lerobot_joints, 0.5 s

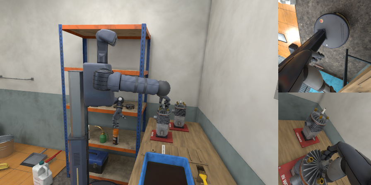R joints 84 7 -94 89 48 -74 78, 560 99 273, 1 2 -100, 98 20 1, 25, tips 15 27 124, 23 67 125, 6 68 125, -10 42 58, -22 41 52. L joints -39 14 9 136 54 -102 136, 199 149 119, 26 -88 -40, 57 -20 80, 96, tips 15 12 123, 21 -106 124, 4 -106 125, -13 -107 122, -28 -104 102. Torso joints 828. Base. Camera 116 -969 602, 20 96 -18, 98 -19 5
{"right_j1.pos": 84.2, "right_j2.pos": 6.6, "right_j3.pos": -93.8, "right_j4.pos": 88.6, "right_j5.pos": 47.7, "right_j6.pos": -74.3, "right_j7.pos": 78.2, "right_grip.pos": 26, "right_thumb_x.pos": 14.7, "right_thumb_y.pos": 27.1, "right_thumb_z.pos": 123.7, "right_index_x.pos": 23.3, "right_index_y.pos": 66.7, "right_index_z.pos": 124.8, "right_middle_x.pos": 6.5, "right_middle_y.pos": 67.8, "right_middle_z.pos": 124.8, "right_ring_x.pos": -9.8, "right_ring_y.pos": 41.6, "right_ring_z.pos": 57.8, "right_little_x.pos": -22.0, "right_little_y.pos": 40.7, "right_little_z.pos": 51.8, "left_j1.pos": -38.5, "left_j2.pos": 14.1, "left_j3.pos": 9.0, "left_j4.pos": 135.6, "left_j5.pos": 53.7, "left_j6.pos": -101.6, "left_j7.pos": 135.8, "left_grip.pos": 100, "left_thumb_x.pos": 15.1, "left_thumb_y.pos": 12.0, "left_thumb_z.pos": 123.1, "left_index_x.pos": 21.1, "left_index_y.pos": -105.7, "left_index_z.pos": 124.2, "left_middle_x.pos": 4.0, "left_middle_y.pos": -106.2, "left_middle_z.pos": 125.3, "left_ring_x.pos": -12.5, "left_ring_y.pos": -106.9, "left_ring_z.pos": 121.6, "left_little_x.pos": -28.1, "left_little_y.pos": -104.4, "left_little_z.pos": 102.2, "t1.pos": 827.7, "forward.pos": 0.0, "left.pos": 0.0, "turn_left.pos": 0.0}

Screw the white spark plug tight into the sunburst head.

{"right_j1.pos": 89.6, "right_j2.pos": 13.7, "right_j3.pos": -99.8, "right_j4.pos": 83.8, "right_j5.pos": 81.4, "right_j6.pos": -42.6, "right_j7.pos": 15.5, "right_grip.pos": 28, "right_thumb_x.pos": 14.7, "right_thumb_y.pos": 25.4, "right_thumb_z.pos": 124.7, "right_index_x.pos": 23.3, "right_index_y.pos": 67.5, "right_index_z.pos": 124.8, "right_middle_x.pos": 6.5, "right_middle_y.pos": 67.9, "right_middle_z.pos": 124.8, "right_ring_x.pos": -9.8, "right_ring_y.pos": 40.0, "right_ring_z.pos": 65.6, "right_little_x.pos": -21.3, "right_little_y.pos": 39.4, "right_little_z.pos": 57.8, "left_j1.pos": -38.5, "left_j2.pos": 14.1, "left_j3.pos": 9.2, "left_j4.pos": 136.3, "left_j5.pos": 54.0, "left_j6.pos": -102.1, "left_j7.pos": 136.3, "left_grip.pos": 100, "left_thumb_x.pos": 15.1, "left_thumb_y.pos": 12.0, "left_thumb_z.pos": 123.1, "left_index_x.pos": 21.1, "left_index_y.pos": -105.7, "left_index_z.pos": 124.2, "left_middle_x.pos": 4.0, "left_middle_y.pos": -106.2, "left_middle_z.pos": 125.3, "left_ring_x.pos": -12.5, "left_ring_y.pos": -106.9, "left_ring_z.pos": 121.6, "left_little_x.pos": -28.1, "left_little_y.pos": -104.4, "left_little_z.pos": 102.2, "t1.pos": 824.1, "forward.pos": -0.1, "left.pos": 0.0, "turn_left.pos": 0.0}
